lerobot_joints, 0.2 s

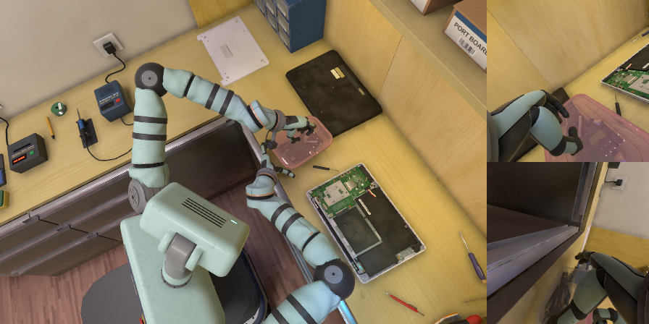R joints 115 15 -87 99 39 -67 37, 527 231 19, 81 10 -57, -12 99 0, 81, tips 13 -31 89, 18 110 90, 3 111 91. L joints -20 131 39 117 73 -34 93, 608 239 76, 14 -24 -96, -99 1 -15, 11, tips 14 -22 91, 15 -54 91, 5 -37 62. Torso joints 43. Camera 388 -146 969, 2 41 -91, 89 -41 -17
{"right_j1.pos": 115.0, "right_j2.pos": 15.4, "right_j3.pos": -86.8, "right_j4.pos": 98.7, "right_j5.pos": 38.9, "right_j6.pos": -66.9, "right_j7.pos": 37.3, "right_grip.pos": 100, "right_thumb_x.pos": 13.0, "right_thumb_y.pos": -30.9, "right_thumb_z.pos": 89.0, "right_index_x.pos": 17.9, "right_index_y.pos": 110.2, "right_index_z.pos": 89.9, "right_middle_x.pos": 3.3, "right_middle_y.pos": 110.7, "right_middle_z.pos": 90.6, "left_j1.pos": -19.6, "left_j2.pos": 131.0, "left_j3.pos": 38.8, "left_j4.pos": 117.2, "left_j5.pos": 72.7, "left_j6.pos": -33.7, "left_j7.pos": 93.1, "left_grip.pos": 13, "left_thumb_x.pos": 14.1, "left_thumb_y.pos": -22.1, "left_thumb_z.pos": 90.8, "left_index_x.pos": 14.6, "left_index_y.pos": -54.3, "left_index_z.pos": 91.5, "left_middle_x.pos": 5.4, "left_middle_y.pos": -36.5, "left_middle_z.pos": 62.3, "t1.pos": 43.2}

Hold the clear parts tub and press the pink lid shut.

{"right_j1.pos": 114.6, "right_j2.pos": 15.6, "right_j3.pos": -87.1, "right_j4.pos": 96.8, "right_j5.pos": 38.1, "right_j6.pos": -64.3, "right_j7.pos": 35.9, "right_grip.pos": 100, "right_thumb_x.pos": 13.0, "right_thumb_y.pos": -31.1, "right_thumb_z.pos": 88.8, "right_index_x.pos": 18.3, "right_index_y.pos": 109.6, "right_index_z.pos": 90.0, "right_middle_x.pos": 3.4, "right_middle_y.pos": 110.3, "right_middle_z.pos": 91.2, "left_j1.pos": -19.6, "left_j2.pos": 131.0, "left_j3.pos": 38.8, "left_j4.pos": 117.1, "left_j5.pos": 72.7, "left_j6.pos": -33.6, "left_j7.pos": 93.1, "left_grip.pos": 7, "left_thumb_x.pos": 15.1, "left_thumb_y.pos": -25.1, "left_thumb_z.pos": 90.8, "left_index_x.pos": 15.6, "left_index_y.pos": -49.3, "left_index_z.pos": 91.5, "left_middle_x.pos": 5.4, "left_middle_y.pos": -36.6, "left_middle_z.pos": 62.4, "t1.pos": 43.3}
